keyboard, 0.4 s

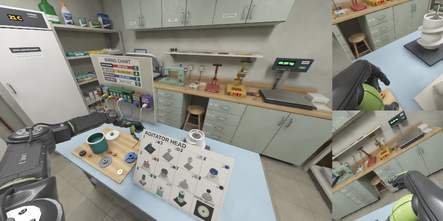R 505 180 143, -60 38 70, 77 4 63, 96, tips 15 -12 123, 21 106 124, 4 106 125, -13 107 122, -28 104 102. L -162 518 515, 36 88 -30, -65 1 -76, 23, tips 15 -20 124, 16 -73 125, 6 -43 74, -10 -40 66, -22 -39 59. Base. Camera 650, 0 53 85, 100 0 0

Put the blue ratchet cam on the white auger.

R> a1 s1 L> a78 f40 s34 q5 z7
